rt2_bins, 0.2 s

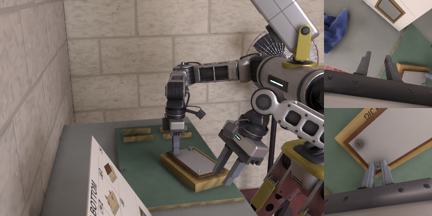R 419 -97 66, 0 0 -100, 16 99 0, 15. L 404 281 165, 39 -17 -90, 23 -93 28, 33. Base. Camera 718 1004 585, -21 -93 -31, -97 23 -2

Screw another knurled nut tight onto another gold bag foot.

0 128 128 128 128 128 43 255 128 128 128 128 128 128 178 128 128 128
